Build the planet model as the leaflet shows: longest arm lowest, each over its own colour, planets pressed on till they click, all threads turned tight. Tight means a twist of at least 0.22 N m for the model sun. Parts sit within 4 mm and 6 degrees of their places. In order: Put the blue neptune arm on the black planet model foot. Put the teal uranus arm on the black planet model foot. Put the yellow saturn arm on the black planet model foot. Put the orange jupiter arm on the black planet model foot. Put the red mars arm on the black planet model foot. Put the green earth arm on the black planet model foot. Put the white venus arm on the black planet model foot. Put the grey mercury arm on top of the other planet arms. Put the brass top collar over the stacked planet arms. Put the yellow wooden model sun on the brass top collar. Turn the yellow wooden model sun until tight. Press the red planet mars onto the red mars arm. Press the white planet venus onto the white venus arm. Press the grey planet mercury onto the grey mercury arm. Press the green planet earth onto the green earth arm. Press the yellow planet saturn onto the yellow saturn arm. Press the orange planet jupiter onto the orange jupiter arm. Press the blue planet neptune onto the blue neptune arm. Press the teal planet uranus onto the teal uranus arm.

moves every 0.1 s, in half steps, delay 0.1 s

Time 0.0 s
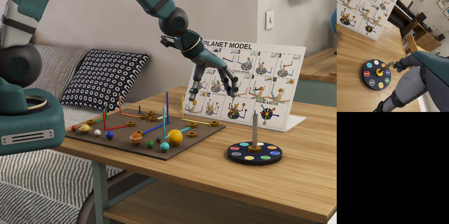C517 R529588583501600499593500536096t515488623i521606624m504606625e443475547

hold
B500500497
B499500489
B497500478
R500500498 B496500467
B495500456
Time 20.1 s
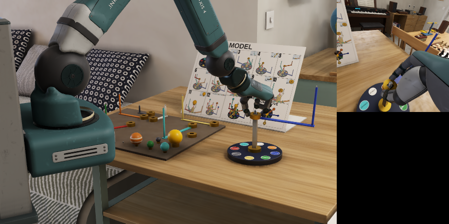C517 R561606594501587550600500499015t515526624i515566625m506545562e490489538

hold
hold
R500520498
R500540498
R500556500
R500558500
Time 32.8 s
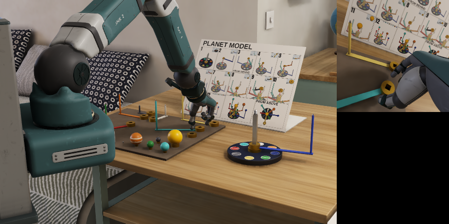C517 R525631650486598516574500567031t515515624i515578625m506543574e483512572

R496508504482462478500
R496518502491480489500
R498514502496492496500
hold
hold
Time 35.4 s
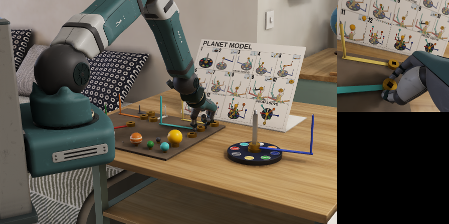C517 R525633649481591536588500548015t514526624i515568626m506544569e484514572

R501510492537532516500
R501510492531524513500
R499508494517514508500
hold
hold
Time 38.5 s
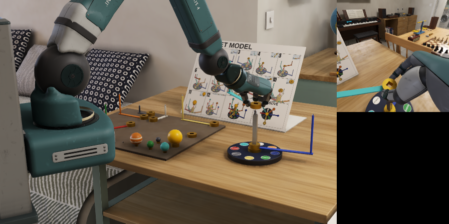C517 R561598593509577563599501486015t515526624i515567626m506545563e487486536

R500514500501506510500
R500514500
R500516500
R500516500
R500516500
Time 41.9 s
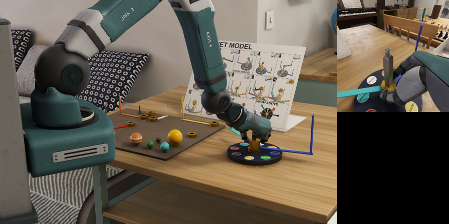C517 R561625593506578562599504485020t516523625i515570626m506544563e502503545

Rt499493499i500507499
Rm500500506
Rt500501500i500499500m500499505
Rm500499505
hold
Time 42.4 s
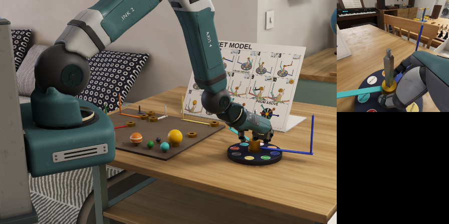C517 R561625593506578562599504485031t515515624i515579625m506543573e502503545

R500498500
R500486500
R500462500
R500436500
R500416500
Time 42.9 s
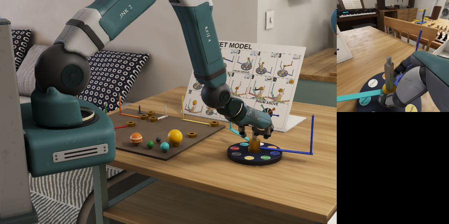C517 R561620593506578562599505485031t515516625i515578625m506543574e500500544

R500410500
R498412502
R494428518500496500500
R486450541500492500500
R480476564500486500500
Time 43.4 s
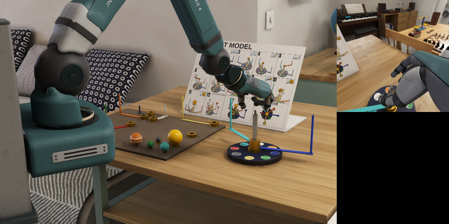C517 R560599595505578562599504487031t515516625i515578625m506543574e488486537

R474496584500484498500
R471508596500482498500
R466512601500480498500
R466512601502480498500
R466512599502482498500
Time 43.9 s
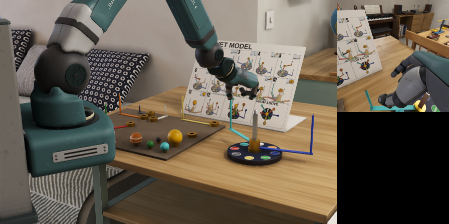C517 R552599618496579562600503503031t515516625i515578625m506543574e486489545

R467516595502484498500
R469524589502484498500
R472530580502486498500
R477534566502490498500
R480540556502492498500
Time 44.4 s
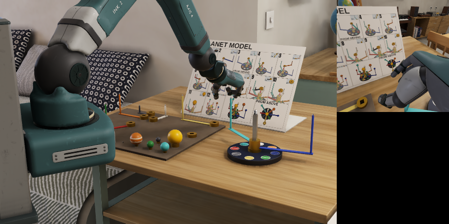C517 R545605641489578561599501517031t515516625i515578625m506543574e486498557

R480548556502492500500
R480556558502492500500
R480564556500492498500
R483562549500492498500
R486550537502494498500
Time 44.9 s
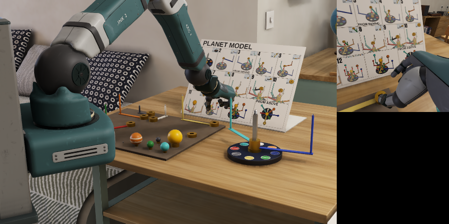C517 R539621658484578561597501525031t515516625i515578625m506543574e488514570

R492532523
R497514510
hold
hold
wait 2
R500516500
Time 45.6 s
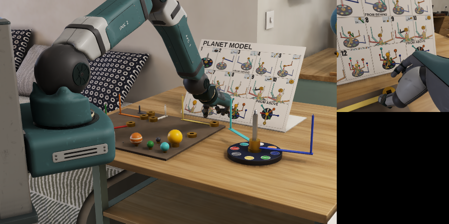C517 R538625661483577561596500526031t515516625i515578625m506543574e488519572

R500534500
R500542500
R500536500
R500522498
hold
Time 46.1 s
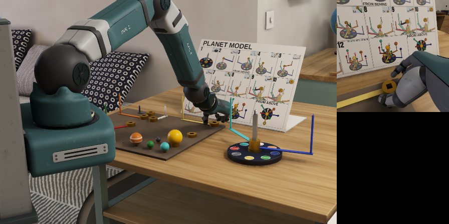C517 R538633661483577561596500526031t516516625i515578625m506543574e489525574

hold
hold
Rt498505500i500495500
hold
Ri500495500
Rt498505499i501500500
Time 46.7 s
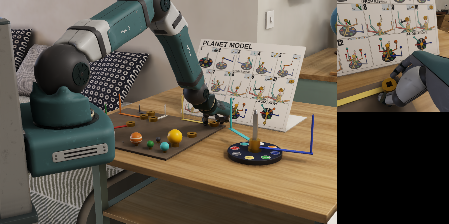C517 R538633661483577561596500526027t517518625i515575625m506543574e489525574

Rt498505499
hold
Rt498504500i499500500
Rt498504500i499500500
hold
Rt498505500
hold
Rt498505500
Rt498505500
Rt498506499
Rt498506499
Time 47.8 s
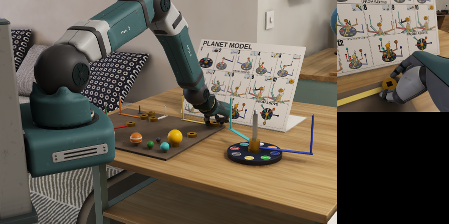C517 R538633661483577561596500526019t517525625i515575625m506543574e489525574

Rt498506499
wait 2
Rt498503500
Rt498503500
Rt498501500
Rt498503499i501496500m500500499
R502502500490494497500m500500497
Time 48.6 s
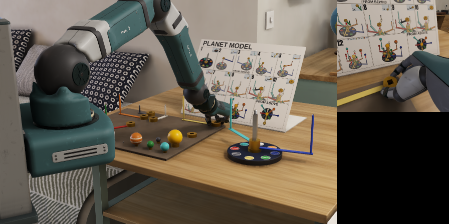C517 R538633661483577561596500526015t517530625i515575625m506543574e489525574

R502500504477484492500t498504499i500495500
R501498506465472487500m500500497
R501498506460464482500i500496499m500500497
R501498506460458480500
R499500508464454478500m500500498
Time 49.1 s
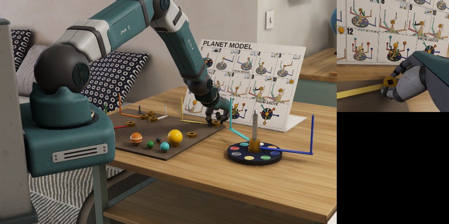C517 R538633661482592535588499547013t519531624i515574625m506543570e489524575

R497500508466452477500
R497502506470450475500
R495502506475450471500
R493502505479448470500
R494502503481450468500
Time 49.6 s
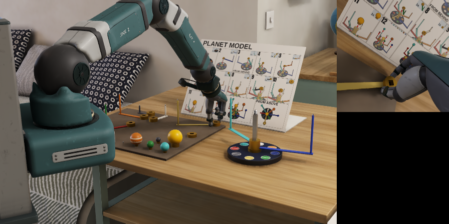C517 R538633662497600503559500581013t518531624i515574625m506543569e487527576

R494504501483450468500
R494504501487450465500
R492506501490450463500
R492508499494454463500
R494508497495460465500
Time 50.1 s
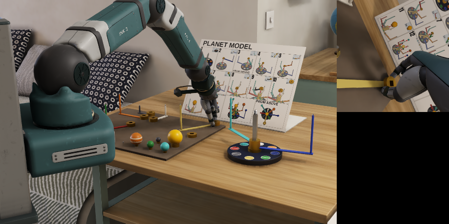C517 R537633662525597494521500598012t517532624i515574625m506543569e486526577

R496508498499472474500
R498506500
hold
hold
Rt500501500i500498500
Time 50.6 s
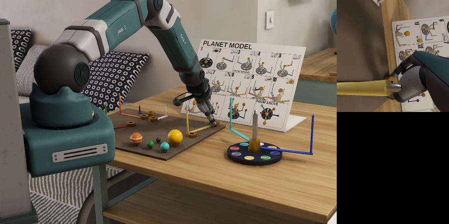C517 R537633662543590499501501600012t515532624i515574625m506543569e484524577

Rt500501500i500500501
Rt500498500i500502500
Rt500495500i500504500
Rt500483500i500510499m500500501
Rt500479500m500500503
Rt501478500i500503500m500500504
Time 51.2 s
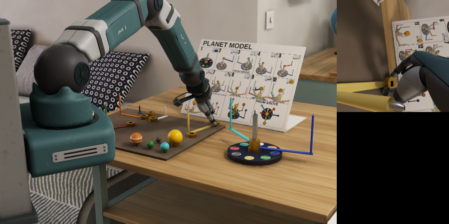C517 R537633662543590499501500600022t514526624i515581625m506543569e484524577

Rt502483499i500496500m500500504
R498494500t502489499m500500503
R498478500t502493500
R500466502t501501501
R500462500t500507501
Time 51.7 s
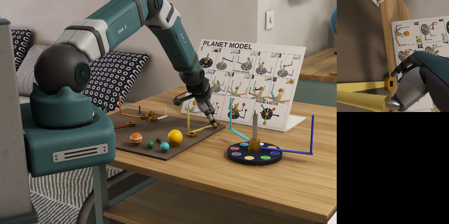C517 R537632662543590499501500600042t516505623i515580625m506543574e484523577

R500474500t499509501
R502486500
hold
Rt500502500
hold
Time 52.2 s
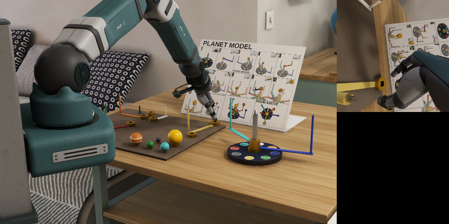C517 R537626662543590499501500600033t515513625i515579625m506543574e483519575

R502498502501506506500t501500500i500498500
R506494505502518518500t500502500i500495500m500500498
R508492505503532528500i500498500m500501500
R510492505505540535500t500501500i500501500m500500501
R510492505507542535500i500502500
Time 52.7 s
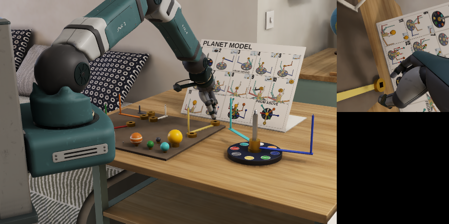C517 R537625662529596495518500598030t515515624i515576625m506544573e484520575

R510492505511544533500
R510496503511542529500
R508502501512536523500
R506504501509524515500
hold
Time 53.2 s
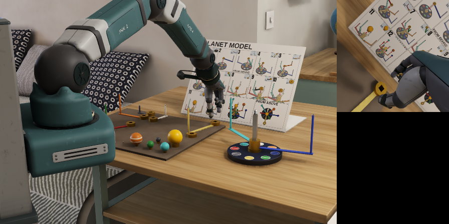C517 R539625664501600499553500585031t515515624i515578625m506543575e487523575

hold
R500500500500500500500
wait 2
R500516500t500503500i500498500m500500499
R500532500t500505500i501496500m500500497
R500538500t500503500i500498500m500500499
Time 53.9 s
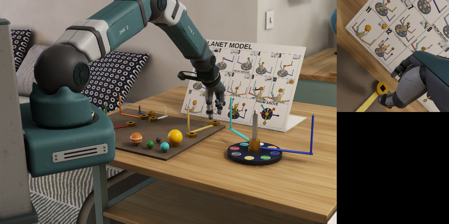C517 R539627664500600499554501584029t515516625i515577625m506543574e487524576

R500532502t500504500i500496500m500500498
R500520500t500499500i500501500m500500502
Ri500501500
hold
hold
Rt499504500i500496500
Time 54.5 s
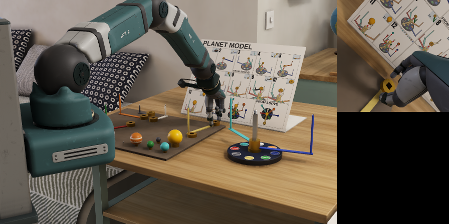C517 R539632664500600500554500584026t516519624i515576625m506543574e488529577

hold
Rt500505500i500496500
Rt500505500i500496500
Rt500505500i500496500
Rt500505500i500496500
